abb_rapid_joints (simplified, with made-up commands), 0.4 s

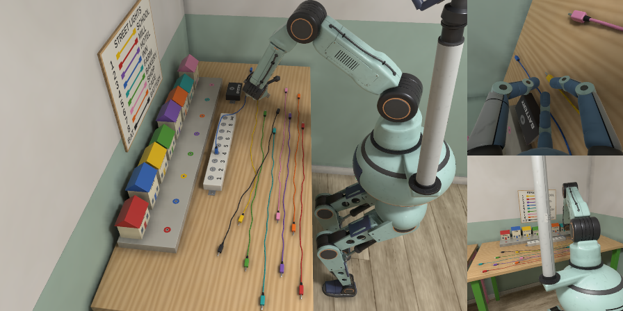R joints 19 44 103 -89 48 -29, 435 -372 802, 0 -82 -58, 1 58 -82, 20, tips 0 -19 145, 15 9 145, -16 9 145. Torso joints 211. Base. Camera 329 1078 1790, 11 -71 -69, -99 -13 -2
MoveAbsJ [19.0,43.7,102.5,-89.2,47.6,-29.4], v10, fine, tool0;
g_MoveTo 20.4;
Set_thumb [0.0,-19.0,145.2];
Set_index [15.2,8.7,144.9];
Set_middle [-15.6,9.1,144.9];
Set_torso [210.7];
Set_base [0.0,0.0,0.0];

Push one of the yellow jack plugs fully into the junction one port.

MoveAbsJ [20.4,47.0,100.4,-91.4,47.1,-27.8], v80, fine, tool0;
g_MoveTo 26.4;
Set_thumb [0.0,-20.6,146.0];
Set_index [17.6,10.0,146.0];
Set_middle [-17.9,10.4,145.9];
